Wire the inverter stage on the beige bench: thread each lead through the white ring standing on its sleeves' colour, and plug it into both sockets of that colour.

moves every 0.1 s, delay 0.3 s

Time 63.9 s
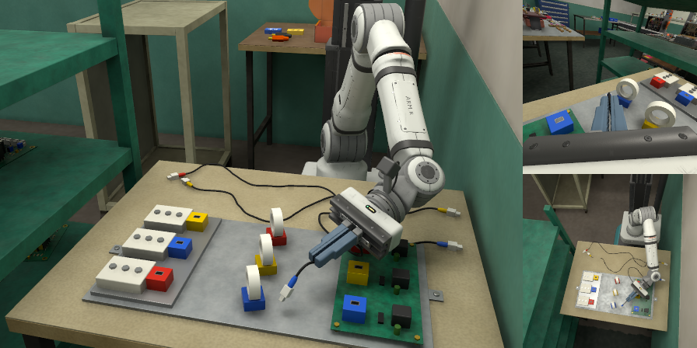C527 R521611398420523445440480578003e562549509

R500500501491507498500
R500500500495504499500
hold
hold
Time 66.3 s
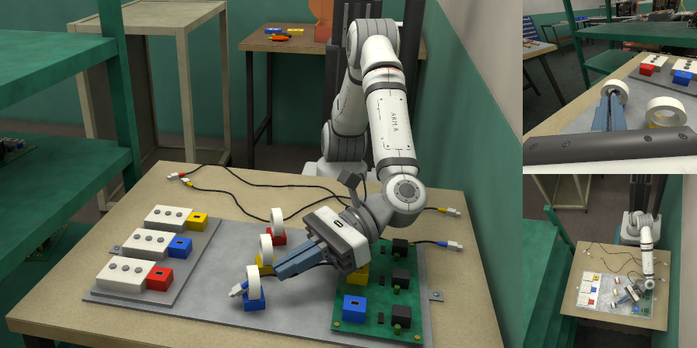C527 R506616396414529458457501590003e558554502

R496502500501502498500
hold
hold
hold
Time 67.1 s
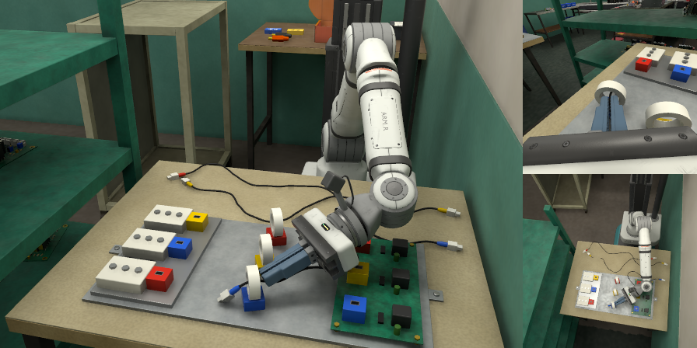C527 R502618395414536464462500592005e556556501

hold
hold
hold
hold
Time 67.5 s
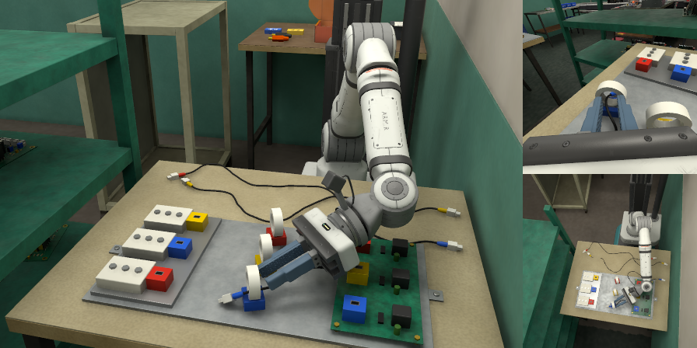C527 R502617395414536464461500592021e556556501

hold
hold
hold
R500499500500500499500
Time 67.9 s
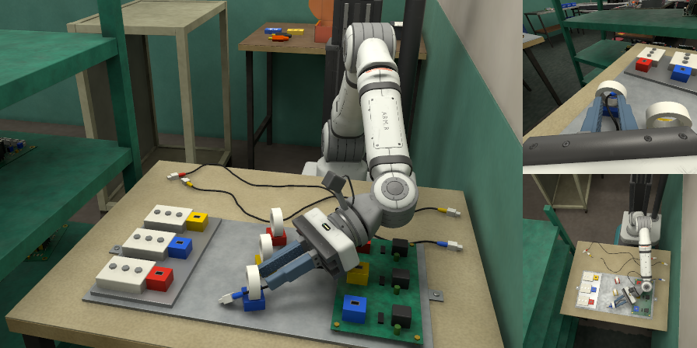C527 R502617395414536464461500592021e556556501

R500492500499501495500
R501482501498503491505
R501472501497505486500
R501469501497505483500
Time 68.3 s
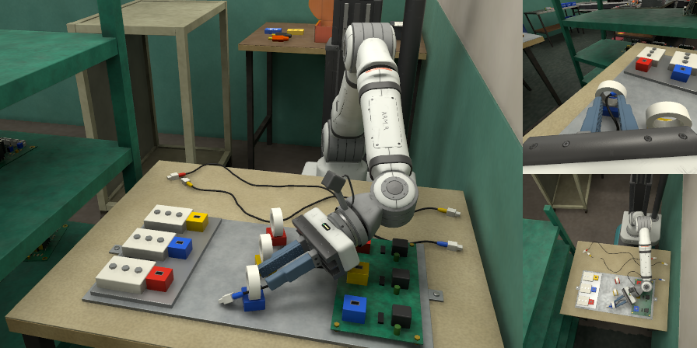C527 R502617395414537464462501592022e556555501

R500466501497506482500
R499466501497506482500
R496466501496506481500
R493467502496506481500
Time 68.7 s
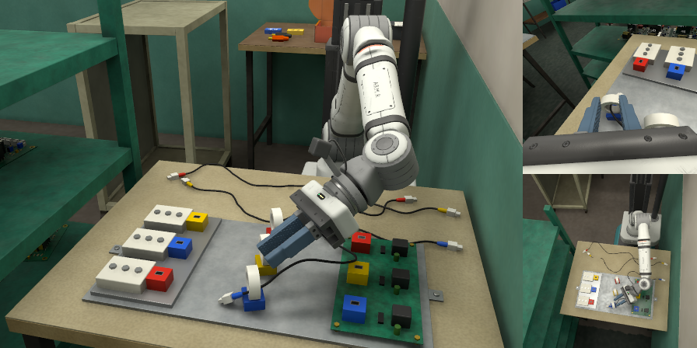C527 R503606396421553468469512594027e555553504

R490474502496506482500
R487485502497505482500
R484500502497506482500
R484514502496506481500
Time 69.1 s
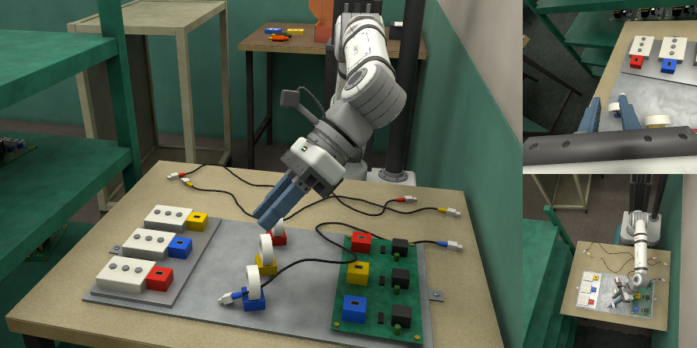C527 R501592396435570471482523596027e551552506

R487526500496506481500
R490530501496506482500
R493533499497506482500
R494534499497506482500
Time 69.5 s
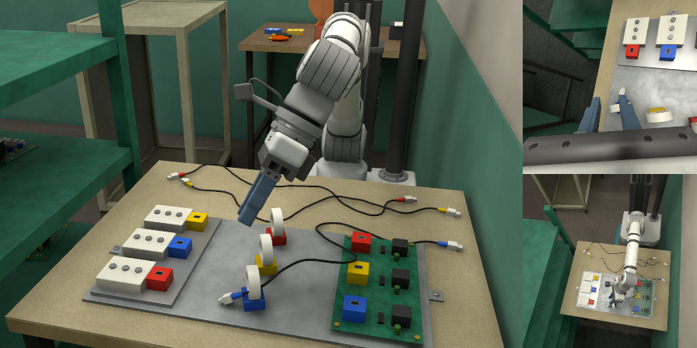C527 R494595397456585471500532595027e543555503

R495533499496506482500
R496533499496506482500
R497527498497505484500
R497522498498503487500
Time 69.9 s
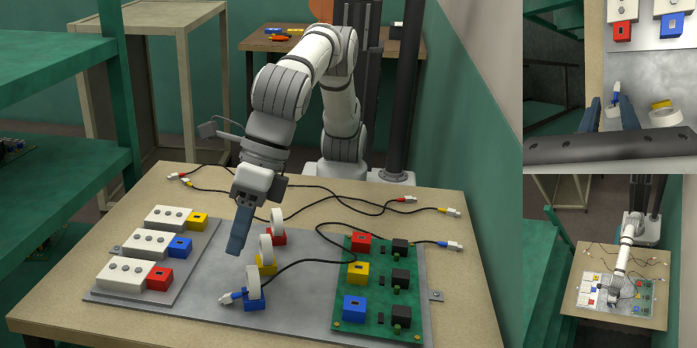C527 R491607396474592471514534593027e538557502

R499512498499502493500
R500504500
R501500500
hold
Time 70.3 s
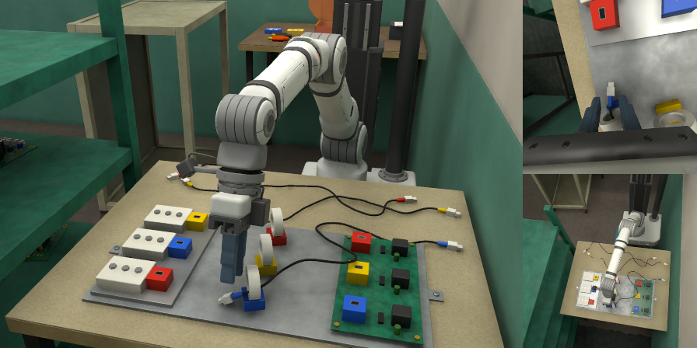C527 R490618396492594468527533590027e532560501

hold
R499505499501500500500
R499510498502501500500
R499514496503501500500
R500512496
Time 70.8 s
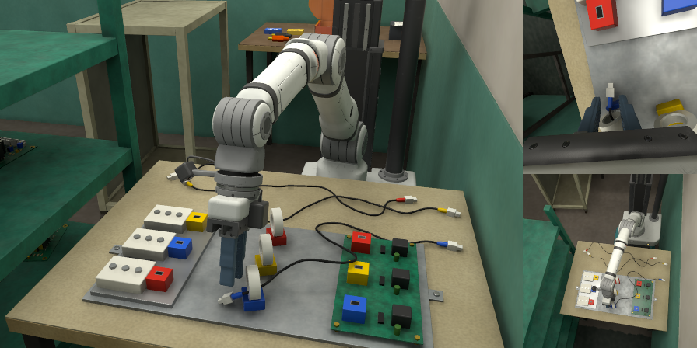C527 R490619396492594468528533590027e531561500

R500510496
R501507498
R501503499
hold
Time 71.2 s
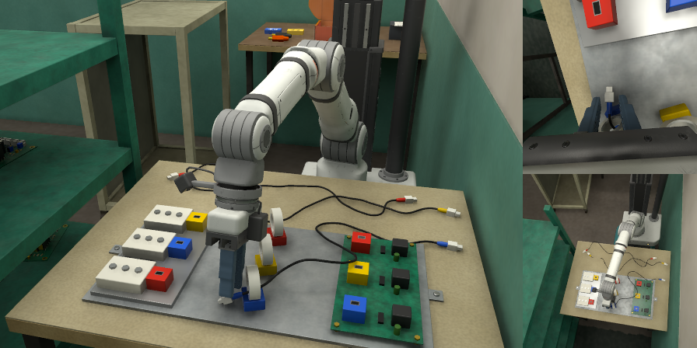C527 R490623394492595471529530591027e530564497

hold
R501501500500500500473
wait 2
R500500499
hold
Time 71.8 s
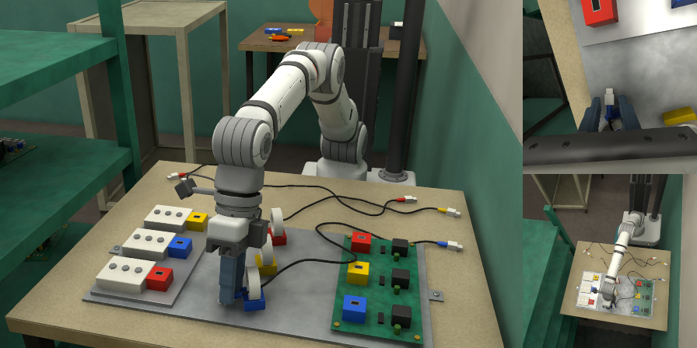C527 R490625394491595471529530591026e530564497

R500500500
hold
hold
R496497501498504498500
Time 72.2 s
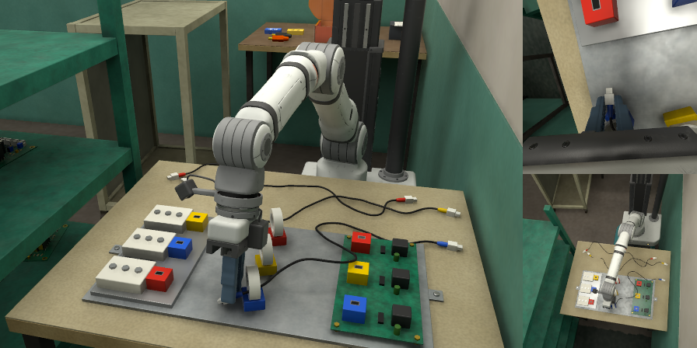C527 R490625394491595471529530591013e530565497

R492494501495508495500
R487491503492511492500
R486490505490513491500
R486490508489514490500
R487489510490514490500
R488490512490514490500
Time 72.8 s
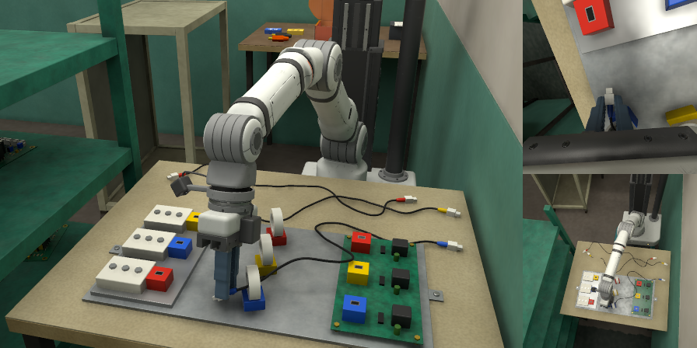C527 R486623394495593464542534584013e528562501

R489490513490515490500
R489490514490515490500
R490491514490514490500
R490492514490514490500
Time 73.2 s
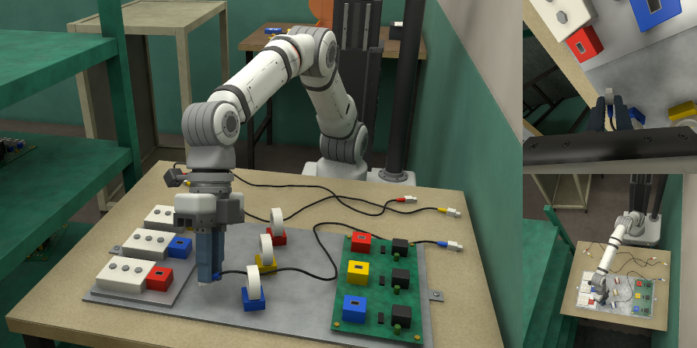C527 R481619398499588453560538570013e527557507

R491491515490514490500
R491491515490515490500
R492492516490515490500
R491493516490514490500
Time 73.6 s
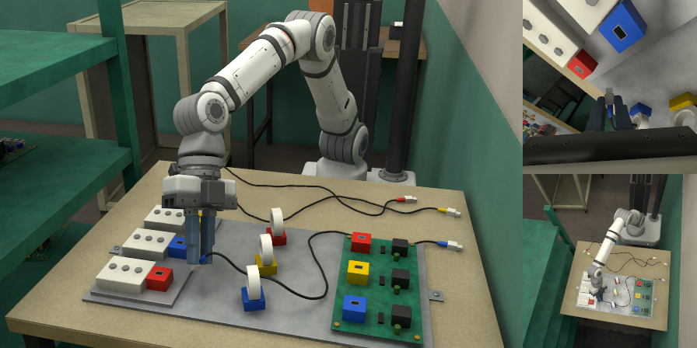C527 R477616403500580440579537550013e527551515

R491493516490514490500
R491494516490514491500
R493495517490514491500
R492496517490515490500
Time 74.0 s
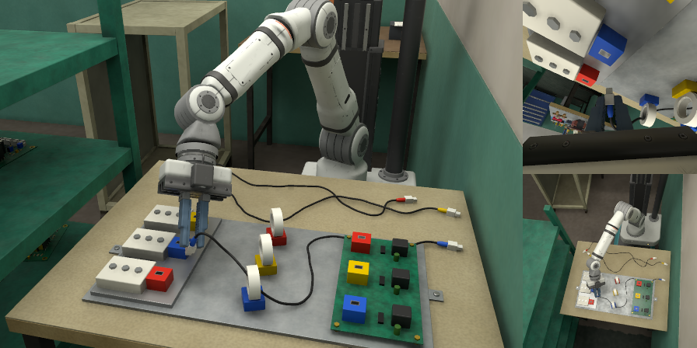C527 R473612411497570428593528524013e529545526

R492498517490515490500
R492501516490514490500
R493505514490514490500
R495508510491512491500
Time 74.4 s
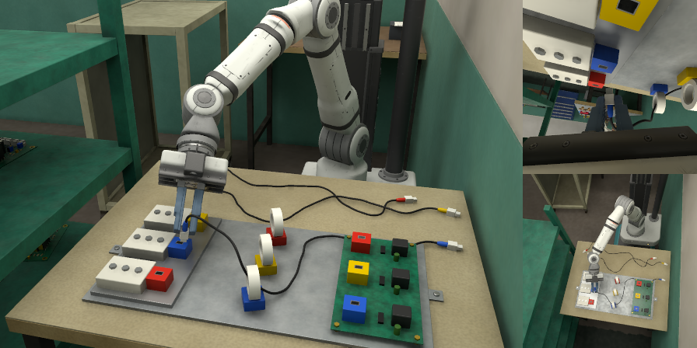C527 R470610417491561421598518503013e531543531

R497508506493510494500
R498505503496506497500
hold
hold
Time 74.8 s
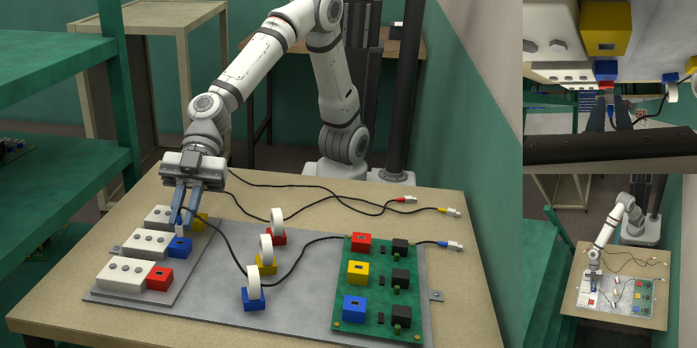C527 R467612423483551416598503482013e533541535

hold
R500501500499501500500
R499503500499502501500
R499504500499502502500
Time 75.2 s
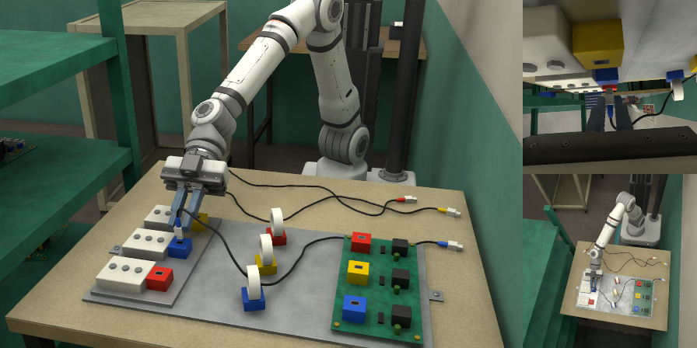C527 R467613423479549415597500477013e533541535

R500504500499501502500
R500505500
R500507500500500501500
R500509499501500500500
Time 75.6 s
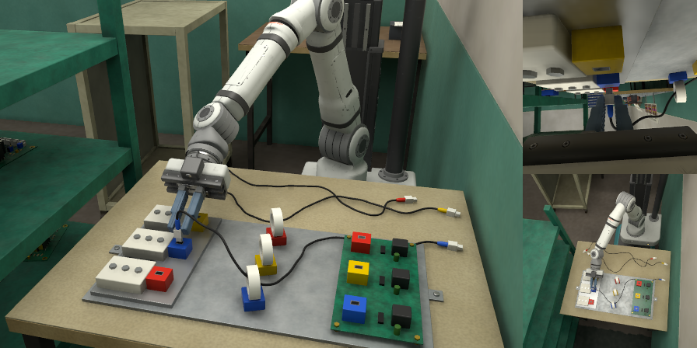C527 R466615423477548415597502474013e533541535

R500513499502500499500
R500517498504500499500
R500520498
R499519498504500498500
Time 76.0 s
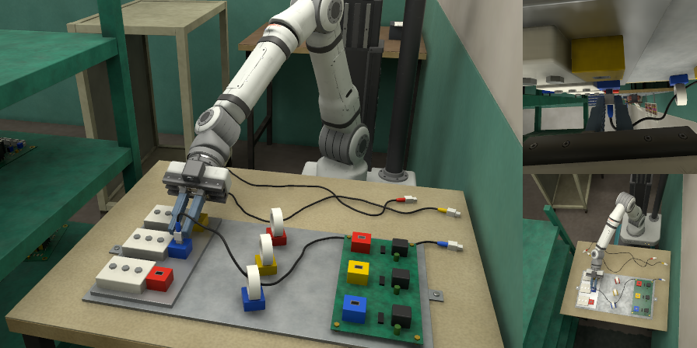C527 R466616423476546415597503474013e533541534

hold
hold
hold
hold
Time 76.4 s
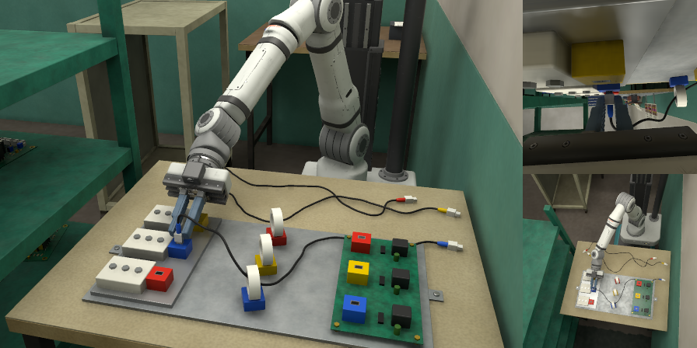C527 R466617423476547415597502474013e532541533

R500509498503500500500
R500504499501500500500
R500499499500500500500
R500495500499500500500
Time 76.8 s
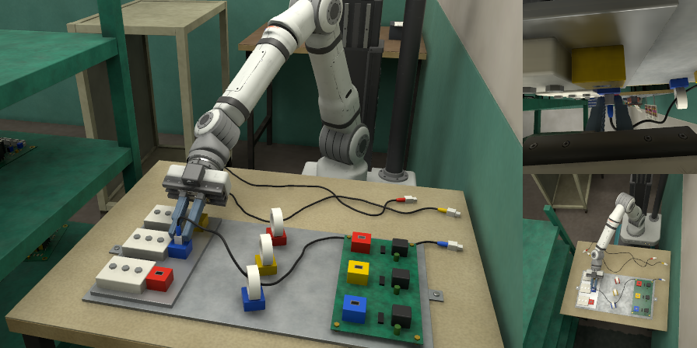C527 R466618423476548415597502474013e532541533

R500494500
hold
hold
R500499501500500500500
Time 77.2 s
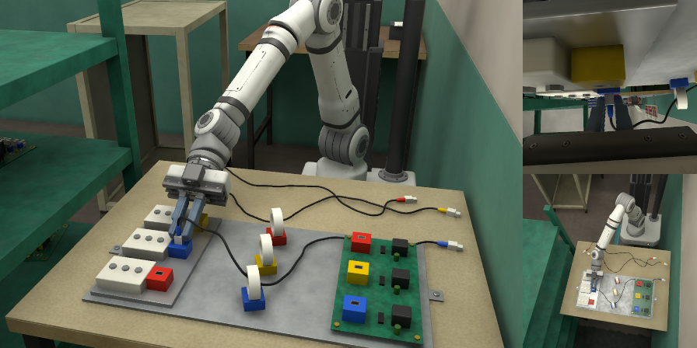C527 R466618423476548415597502474013e532541534

hold
hold
hold
hold
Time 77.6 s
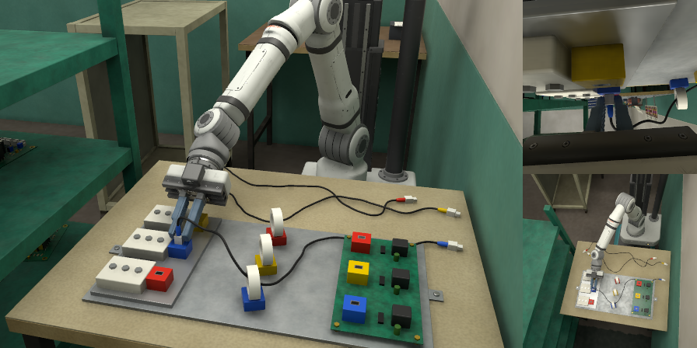C527 R466618423477548416597502474013e532541534

hold
hold
hold
R500499500500500500510
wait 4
